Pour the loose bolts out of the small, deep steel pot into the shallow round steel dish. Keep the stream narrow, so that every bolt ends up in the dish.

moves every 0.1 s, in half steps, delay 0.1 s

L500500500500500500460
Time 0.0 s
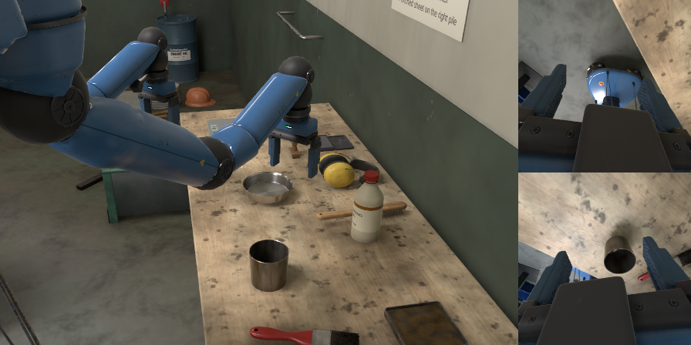C528 R524645526500600500582500442094e480608463 L436643588500600500582500442094e392608525

R508494497500502500500 L511496494502502499460
R520486493502504499500 L525490486505506496460
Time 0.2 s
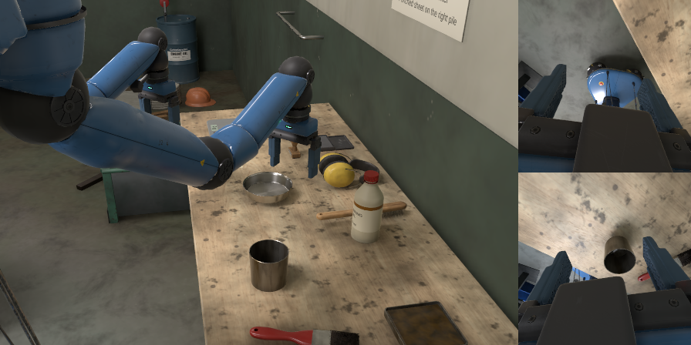C528 R525645526500600500582500442094e480608463 L436643588500600500582500442094e392608525

R532478489503506498500 L547484473508510494500
R539474486505506496500 L569476456511514492500
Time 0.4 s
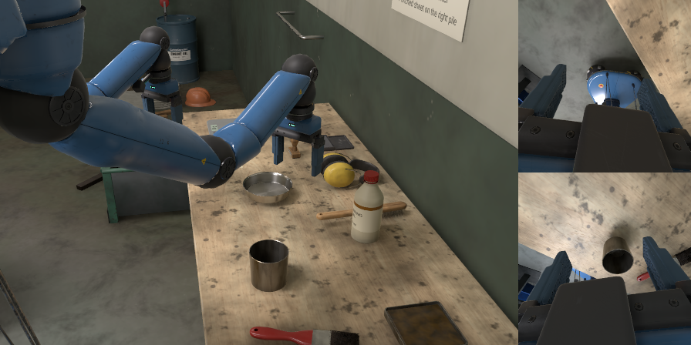C528 R527643525501600501581500441094e481607463 L440642586502600502580500440090e393608524

R545470484505508496500 L579470446513516490469
R547468483505508496500 L581470442514516489500
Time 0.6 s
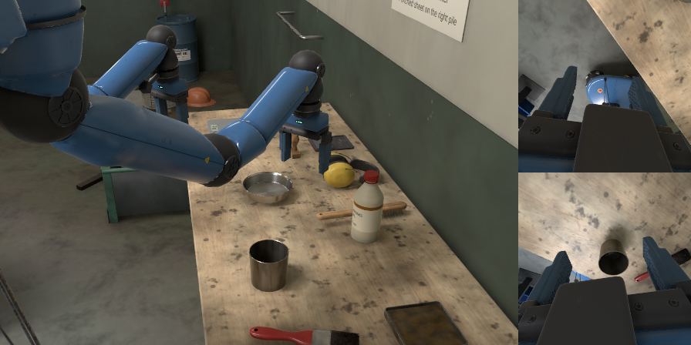C528 R532640524502600503579500439094e483606462 L449639581505600507576500435062e396609521

R550466480505510496500 L577470440514516489500
R549464479505510496500 L572468436512518489500
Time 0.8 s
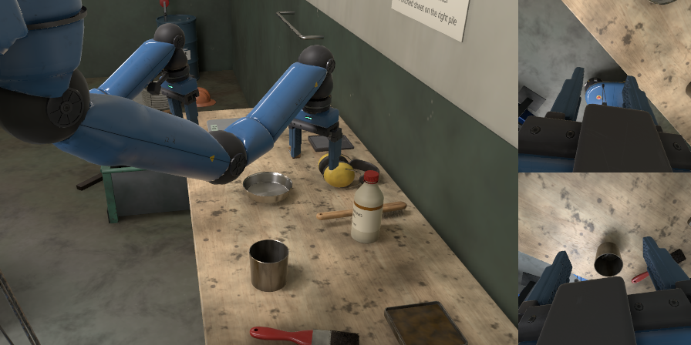C528 R538637521503600504577500436094e486605461 L458636574510599512572501431052e400610517

R550462477505510494500 L570468433510518487500
R552460473505510494500 L567468430510516487500
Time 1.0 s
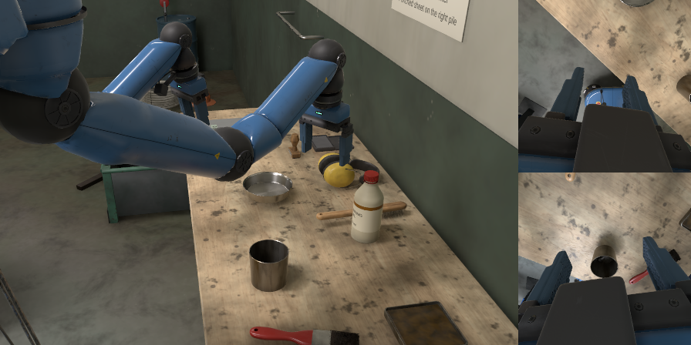C528 R543633519505600506574500433094e489603460 L466632567515598516567502426052e403611512

R557458470505510494500 L564466425510516487500
R558456467505512494500 L560466420509518486500
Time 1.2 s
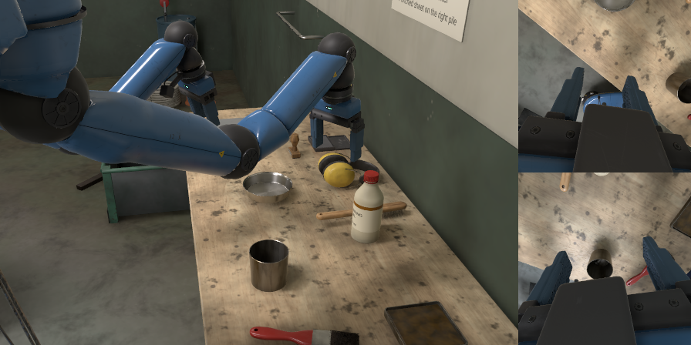C528 R549628516508599508571500430094e492601459 L473628560521596519563502422052e405612508

R557456463505512494500 L556466418509518486500
R557454460505512494500 L552464419509516486500
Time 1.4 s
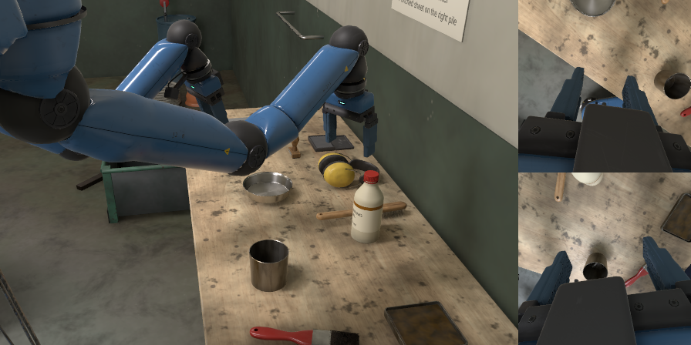C528 R556623513510599510568500427094e496598458 L480625551527594521557502418052e408613503

R557454460505512494500 L547464415508516484500
R554454459505512494500 L543464413508518484500
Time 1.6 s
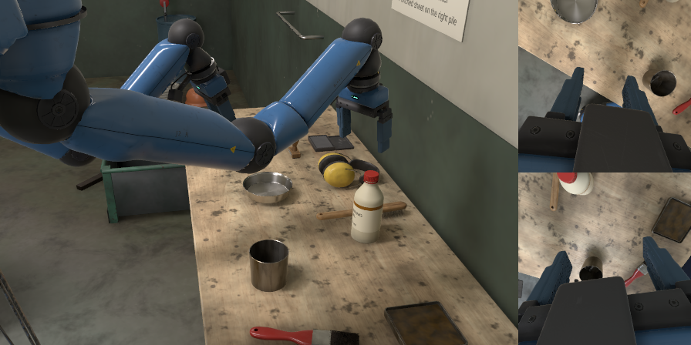C528 R563618508513599511565500424094e499596456 L486621541534591523552502415052e409614499

R551456457504512495500 L539464411506518485500
R548456457504510495500 L535464409506516485500
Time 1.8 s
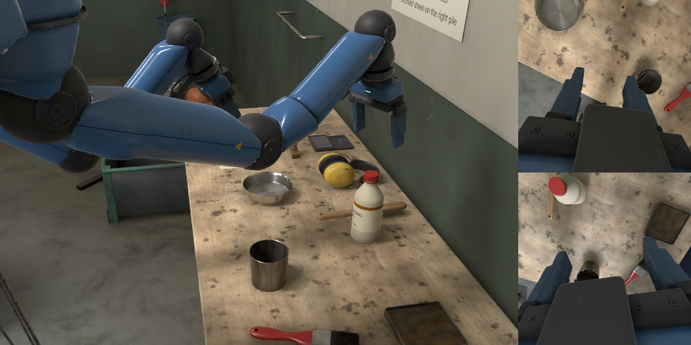C528 R569613504516598512561500421094e502593454 L491617532541588523546502411052e411616494

R545458457504510495500 L531464407505516484500
R543460458504510495500 L527462405505516484500
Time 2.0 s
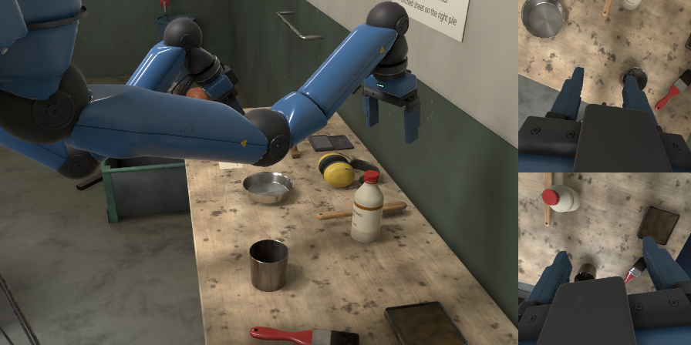C528 R574609499518597513558500419094e506591451 L495613521547585522541501409052e412617489

R539462458502510493500 L521462404505518484500
R536464458502510493500 L517462405505518484500
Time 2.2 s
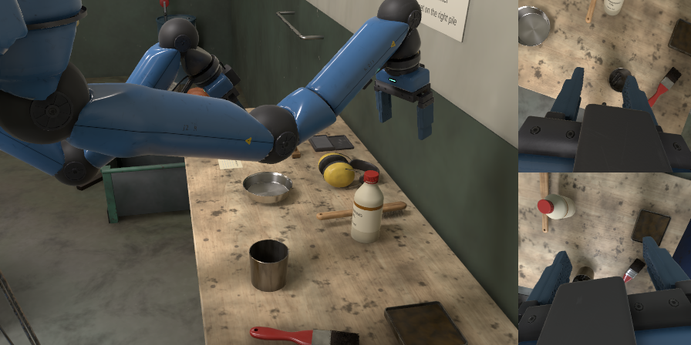C528 R579604494520597514555500416094e508588449 L498608511554581521535501406052e412618484

R533466460504508495500 L511462404502516483500
R530466463504508495500 L507462405502516483500
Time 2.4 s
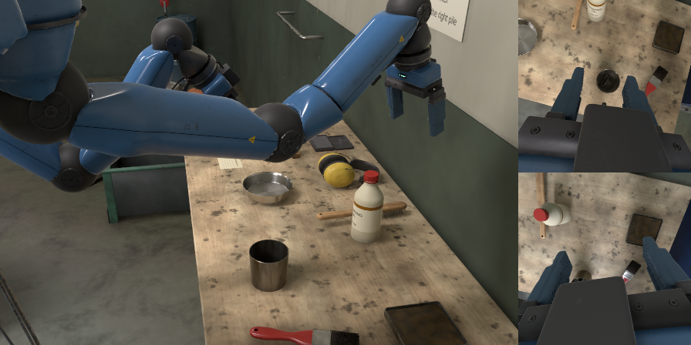C528 R583601490523596514551500414094e510586447 L500604500560577519529501404052e413619479

R525470466504508495500 L502468419502516486500
R523474470502506496500 L499476441502512489500
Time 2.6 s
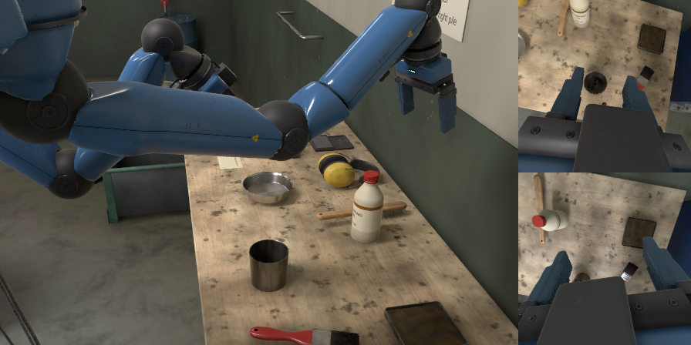C528 R586597486525596515549500413094e513585445 L500600490566573516523500403052e413620475

R514482482500504497500 L499486468
R505492494 L499496488499502498500
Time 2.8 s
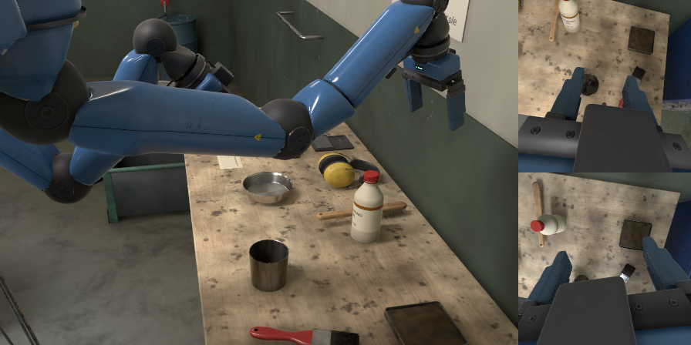C528 R589594483527595515547500412094e514583443 L500598484569571514519500402052e412620472

R500500500 L500500500
hold
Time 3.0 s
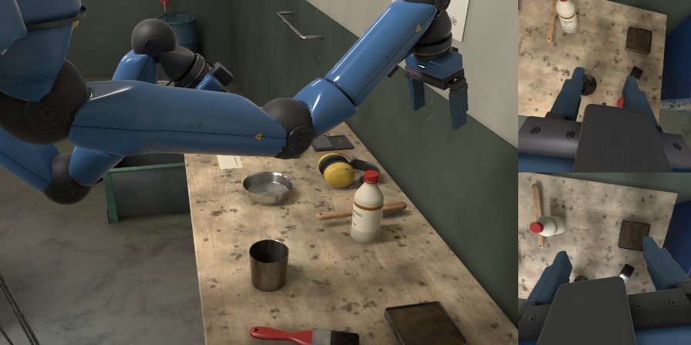C528 R589594482527595515547500412094e514583443 L500598483569571513519500402052e412620471

hold
R500502500
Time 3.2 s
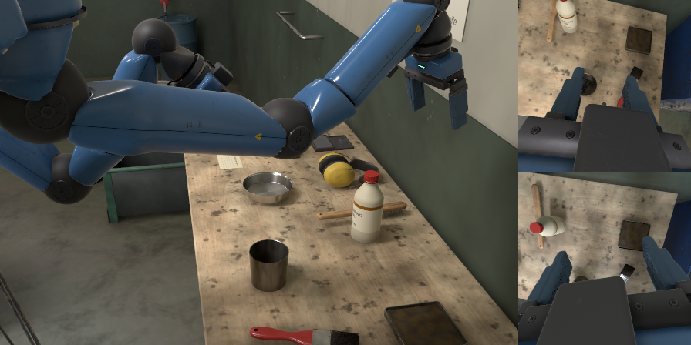C528 R589594482527595514547500412094e514583443 L500598484569571513519500402052e412620471

R499508498e500508500 L499506498e500508500
R499516498e500518500 L499516498e500518500
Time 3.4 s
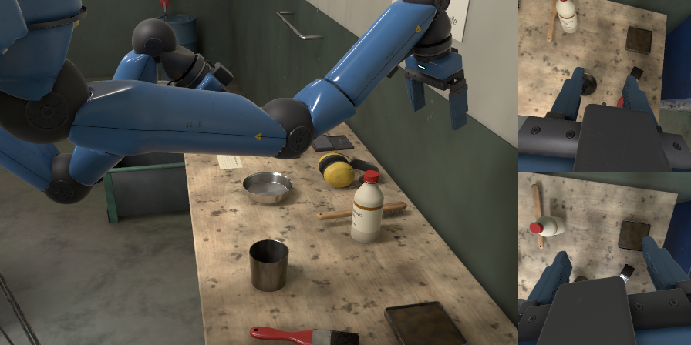C528 R589595482527595514547500412094e514583443 L500598484569571513519500402052e412620471

R500524500e500526500 L500526500e500526500
R500530503e500532500 L501532502e500532500
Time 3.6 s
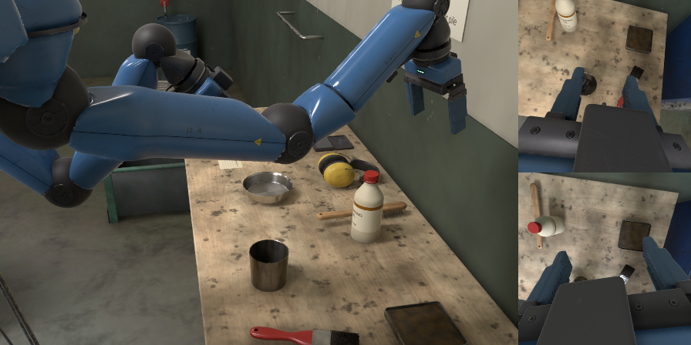C528 R589597482527595514547500412094e514585443 L500600484569571513519500402052e412622471

R498538501e500538500 L500538500e500538500
R500544500e500544500 L498544501e497544500
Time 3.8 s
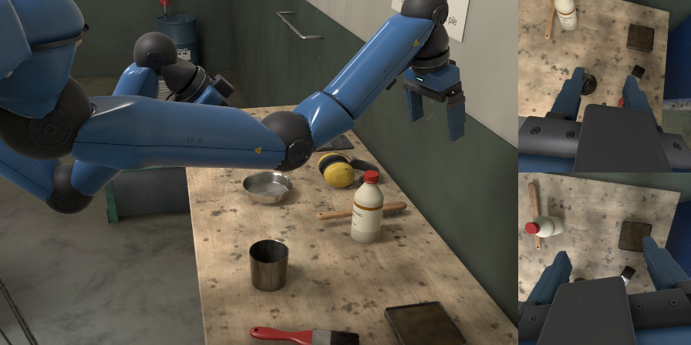C528 R589601482527595515547500412094e514588443 L500605484569571513519500402052e412626471

R500550500e499548498 L500550500e494548499
R499548498e499546498 L499548498e494546499
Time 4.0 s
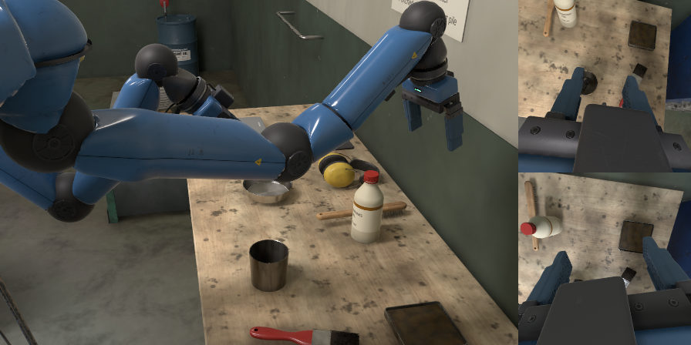C528 R589606482527595514547500412094e514593443 L500610484569571513519500402052e412631471

R499540498e500542500 L499540498e499540498
R500536500e500538500 L500536500e500538500
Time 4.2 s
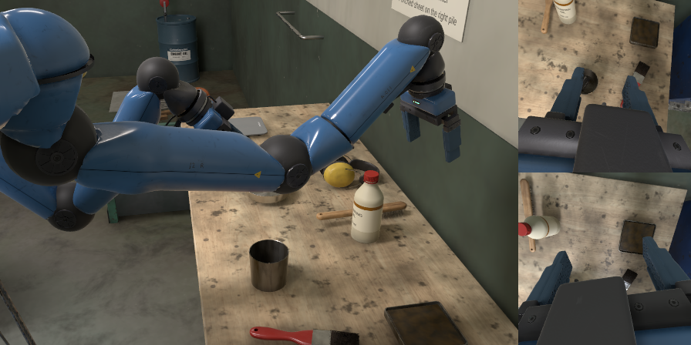C528 R589612482527595514547500412094e514599443 L500615484569571513519500402052e411636471

R500534500e500536500 L500536500e503538500
R500536500e500538500 L500538500e502540499
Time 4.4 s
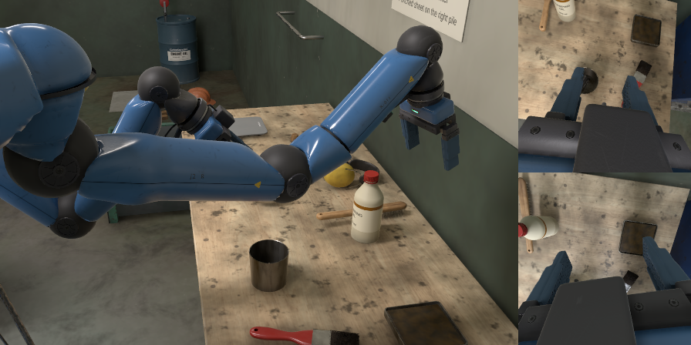C528 R589616482527595514547500412094e514603443 L500620484569571513519500402052e411640471

R500540500e500542500 L500540500e500540500
R500540500e500540500 L500538500e500540500
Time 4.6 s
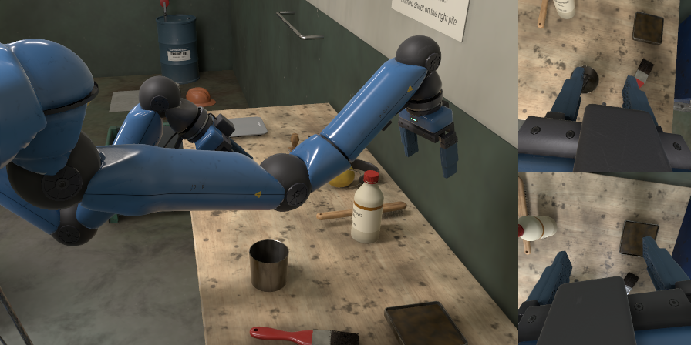C528 R589620482527595514547500412094e514607443 L500624484569571513519500402052e411645471

R497540500e500542500 L497540500e500540500
R497538500e500540500 L497538500e500540500
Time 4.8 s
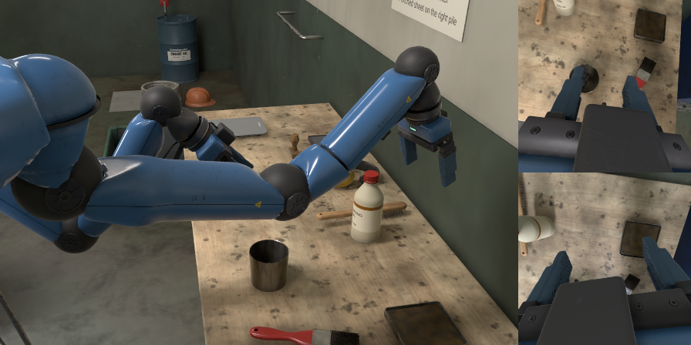C528 R589625482527595514547500412094e514612443 L500628484569571513519500402052e411649471

R500538500e500538500 L500536500e502538499
R500540500e500540500 L500538500e500540500
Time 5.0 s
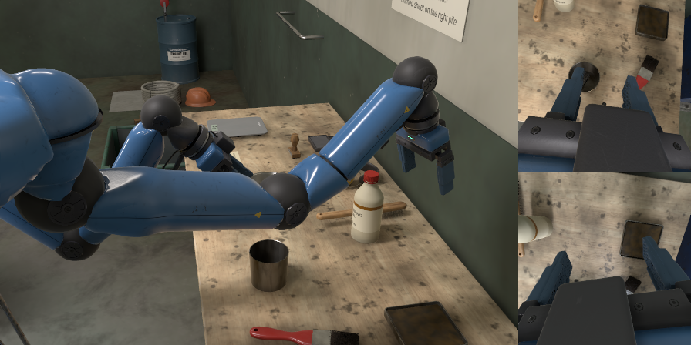C528 R589629482527595514547500412094e514616443 L500633484569571513519500402052e411654471

R500540500e500540500 L500540500e500542500
R500540500e500542500 L500542500e500542500
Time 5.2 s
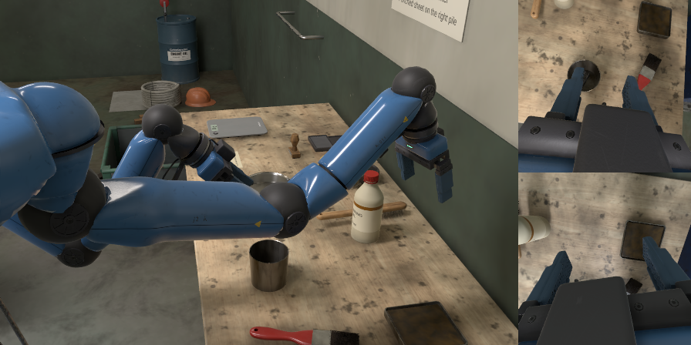C528 R589634482527595514547500412094e514621443 L500638484569571513519500402052e411658471

R500540500e500542500 L500542500e499542498
R499540498e500542500 L499540498e500540500
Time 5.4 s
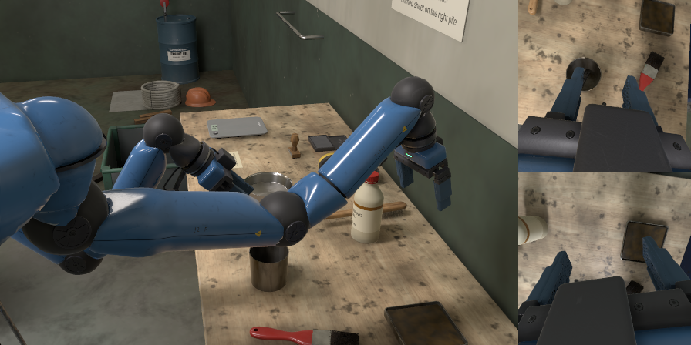C528 R589639482527595514547500412094e514625443 L500642484569571513519500402052e411663471

R499540498e500540500 L499538498e500540500
R500536500e500540500 L500536500e500540500
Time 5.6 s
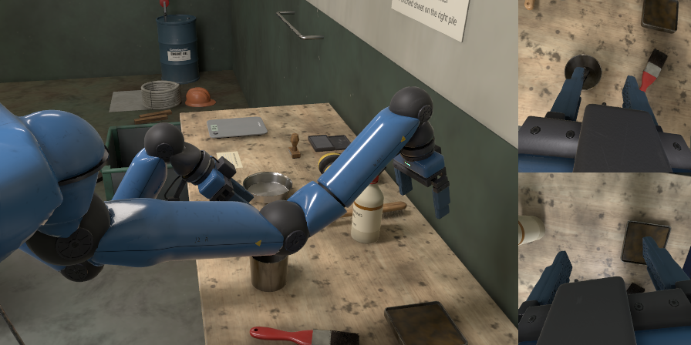C528 R589643482527595514547500412094e514630443 L500647484569571513519500402052e411667471

R498536501e500538500 L500538500e500540500
R498538501e500540500 L498538501e500540500
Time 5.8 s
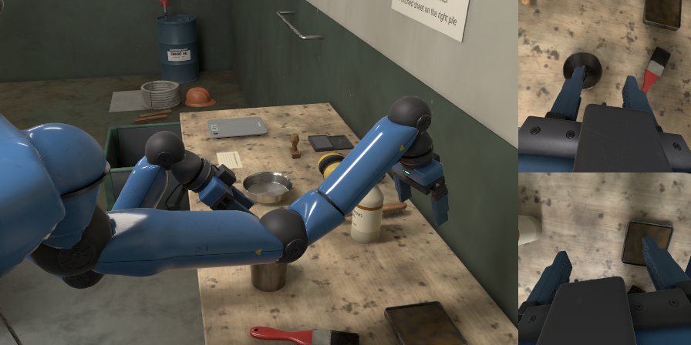C528 R589647482527595515547500412094e514634443 L500651484569571513519500402052e411672471

R500542500e500542500 L498540501e500542500
R500540500e500542500 L500542500e500542500
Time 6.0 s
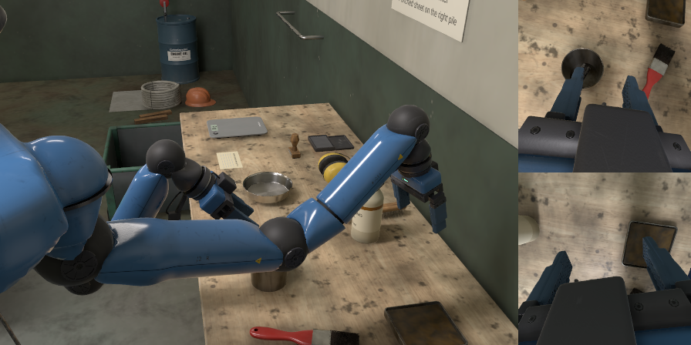C528 R589652482527595515547500412094e514639443 L500655484569571513519500402052e411676471

R499540498e500542500 L499542498e499542498
R499540498e500542500 L499540498e499540498
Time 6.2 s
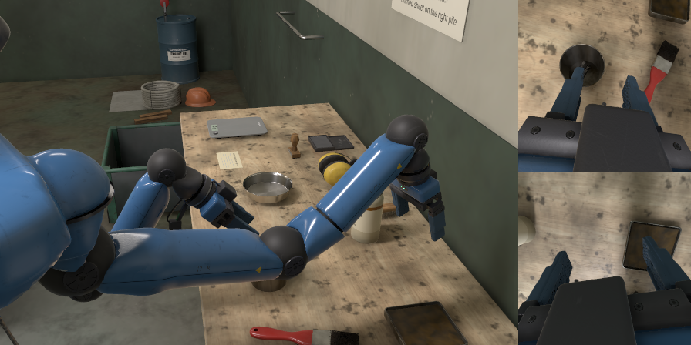C528 R589657482527595514547500412094e514644443 L500660484569571513519500402052e411681471

R500538500e500540500 L500538500e500540500
R500536500e500538500 L500538500e503538500
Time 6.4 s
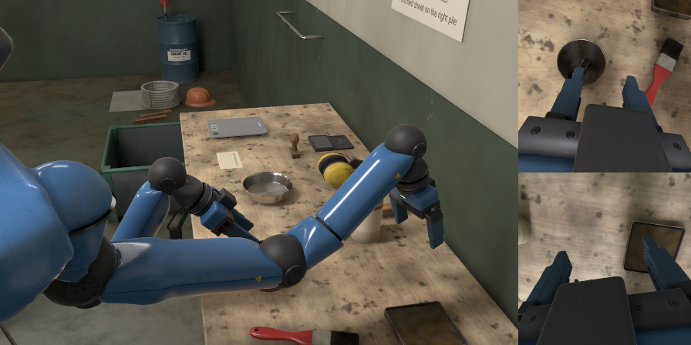C528 R589661482527595514547500412094e514648443 L500665484569571513519500402052e411686471

R500534500e501538502 L500534500e503538500
R500528500e501532502 L500526500e507534500
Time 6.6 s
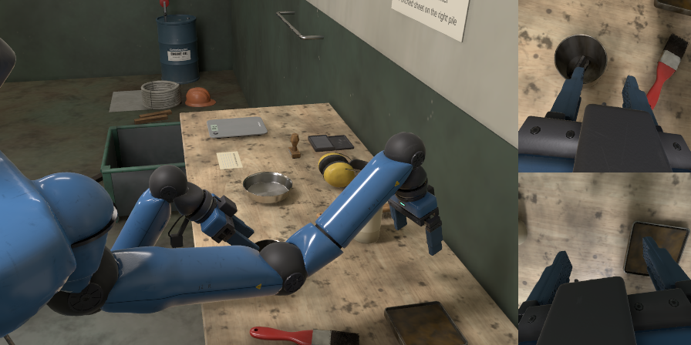C528 R589665482527595514547500412094e514653443 L500669484569571513519500402052e411690471

R499518498e501522502 L499518498e504524499
R497510500 L497512500e500512500
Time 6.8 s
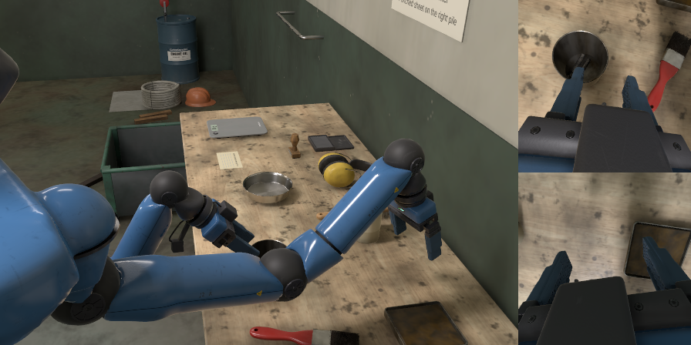C528 R589668482527595514547500412094e514656443 L500672484569571513519500402052e412694471

hold
hold
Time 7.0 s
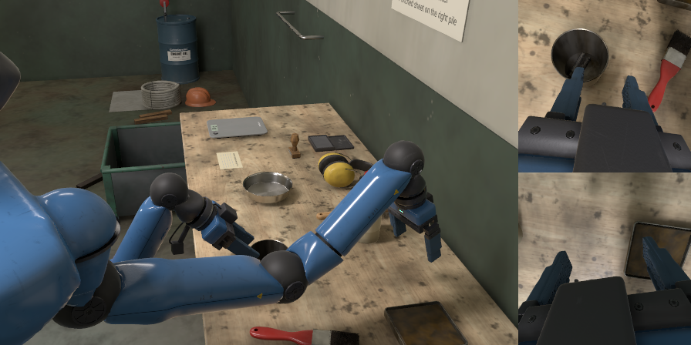C528 R589669482527595514547500412094e514658443 L500673484569571513519500402052e412695471

hold
R500502500
hold
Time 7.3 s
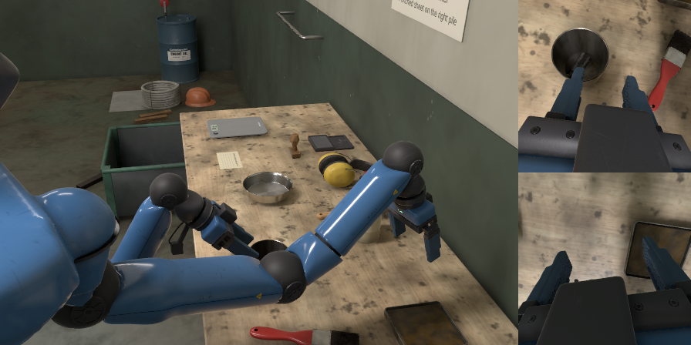C528 R589669482527595514547500412094e514658443 L500673484569571513519500402052e412695471

L504502499
L517510502
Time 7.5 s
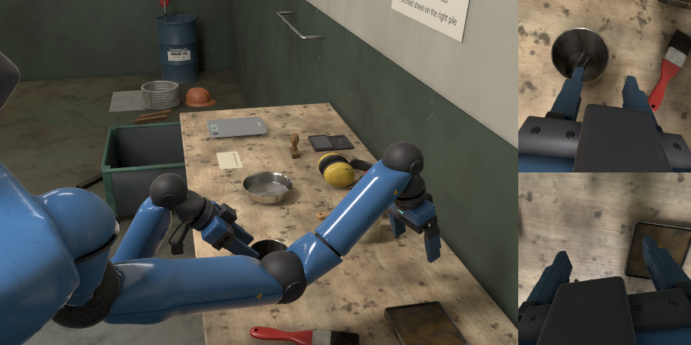C528 R589669482527595514547500412094e514658443 L500673484569571513519500402052e412695471

L532520506
L544534509
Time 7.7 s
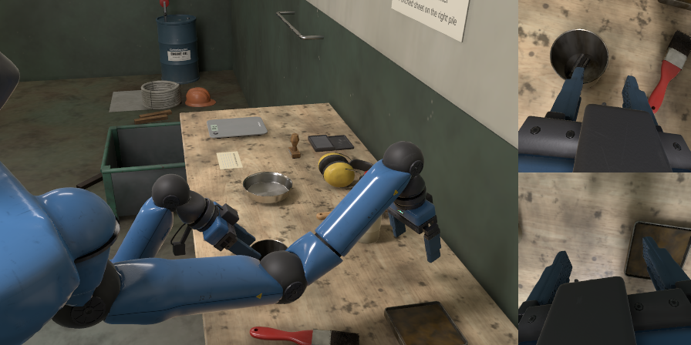C528 R589669482527595514547500412094e514658443 L502674484569571513519500402052e412695471

L552544509
L546548508
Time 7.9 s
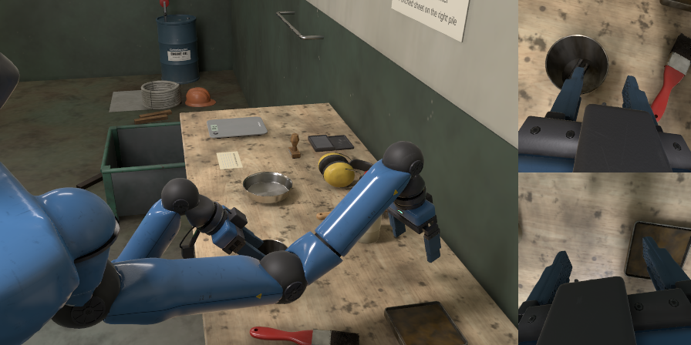C528 R589669482527595514547500412094e514658443 L507677485569571513519500402052e413695472

L536544505502500499489
L522532503
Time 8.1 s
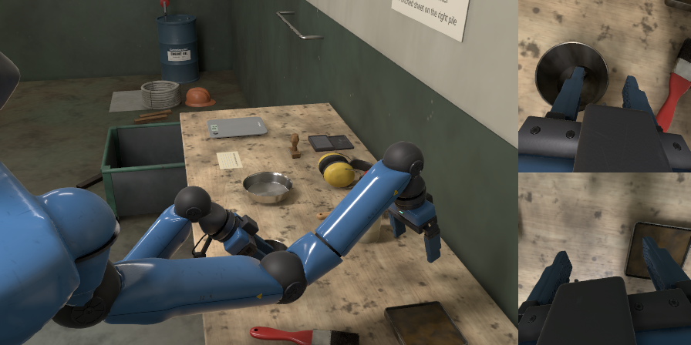C528 R589669482527595514547500412094e514658443 L512683486569571513519500402052e413695472

L511518502
L503508500
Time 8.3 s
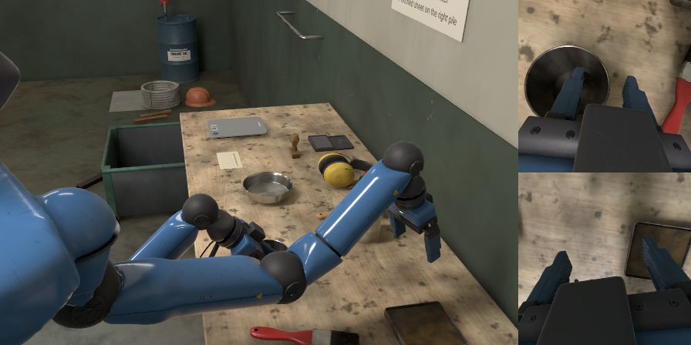C528 R589669482527595514547500412094e514658443 L515687487569571514519500402050e413695472

hold
hold
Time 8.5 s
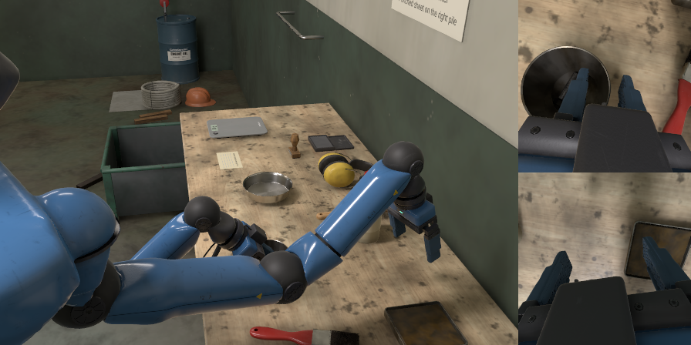C528 R589669482527595514547500412094e514658443 L516688487569571514519500402041e412695472

L500500500500500500460
hold
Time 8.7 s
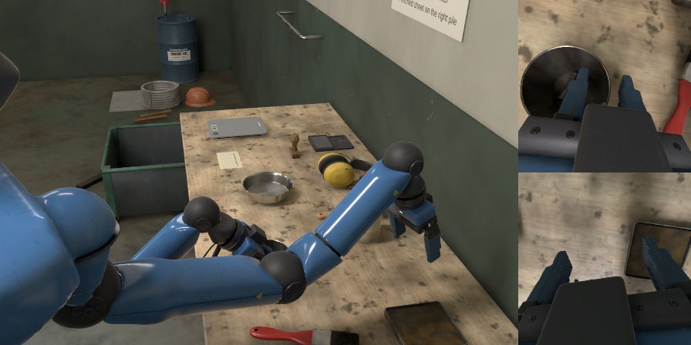C528 R589669482527595514547500412094e514658443 L516688487569571514519500402041e412695472

hold
hold
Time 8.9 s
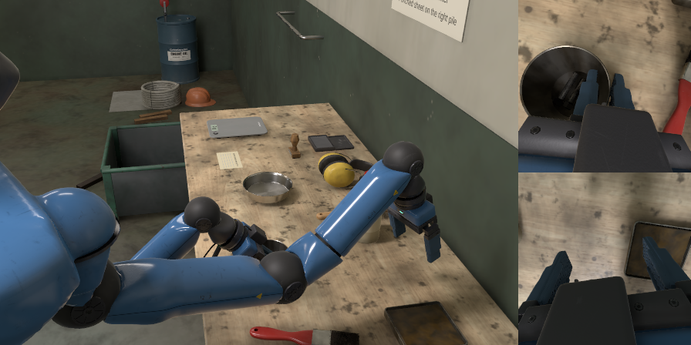C528 R589669482527595514547500412094e514658443 L516688487569571514519500402013e412695472

hold
hold
L500492500
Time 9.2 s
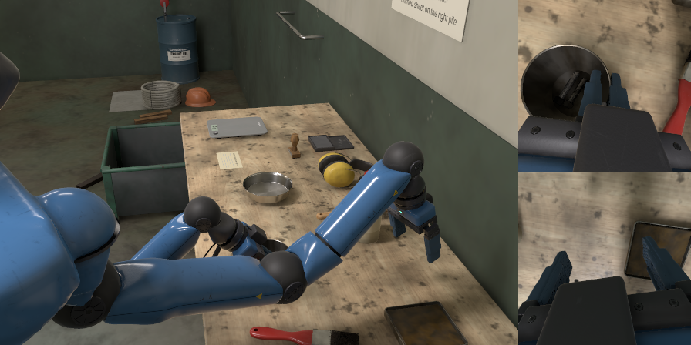C528 R589669482527595514547500412094e514658443 L516688487569571514519500402012e412695472

L500478500
L501454504499500498500
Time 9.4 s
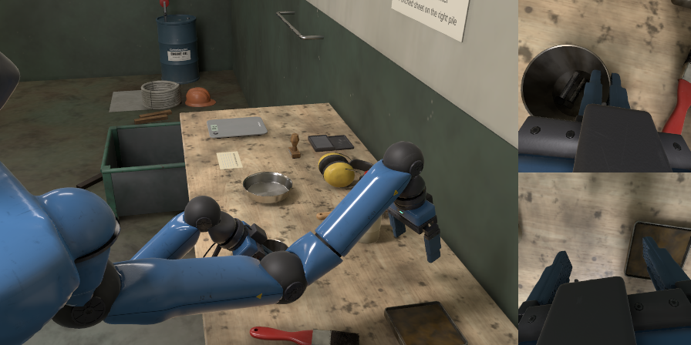C528 R589669482527595514547500412094e514658443 L516687487569571513519500402012e413695472

L502434513499498498500
L508426537496494495500
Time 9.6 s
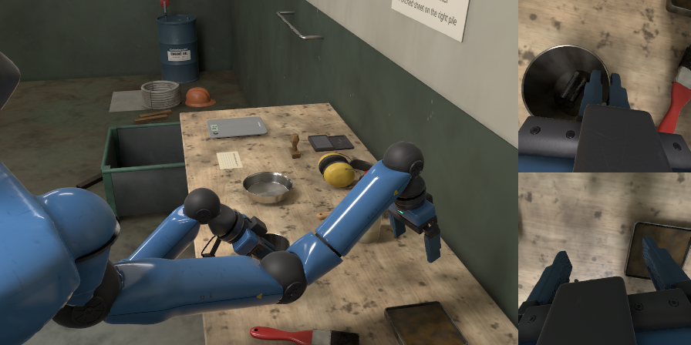C528 R589669482527595514547500412094e514658443 L516681488570571513519499402012e414693472

L514430559491490492500
L517444577489488488500
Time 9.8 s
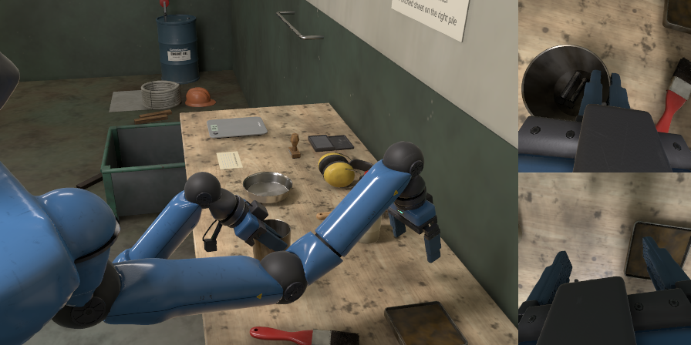C528 R589669482527595515547500412094e514658443 L517673493571569514522497403012e418689475

L519456588486486485500
L521466594485482484500
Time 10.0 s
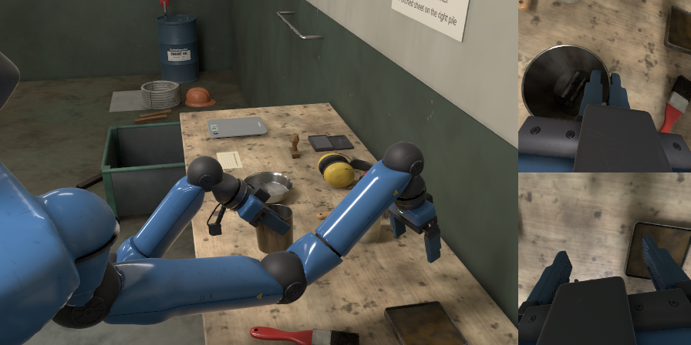C528 R589669482527595515547500412094e514658443 L519668502573567514526491404012e420685479

L521472594484482482500
L521478594482482483500
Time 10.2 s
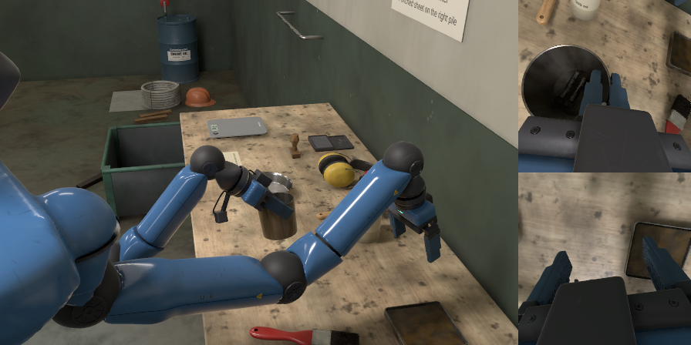C528 R589669483527595514547500412094e514658443 L522664512576563515532483407012e421682485

L519482596482480483500
L519484596481478482500
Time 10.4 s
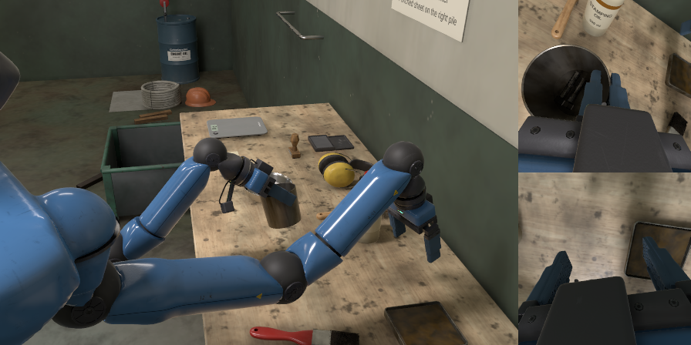C528 R589669482527595514547500412094e514658443 L524662523579559516537474411012e421680491

L517488597480478480500
L517490597483480480500
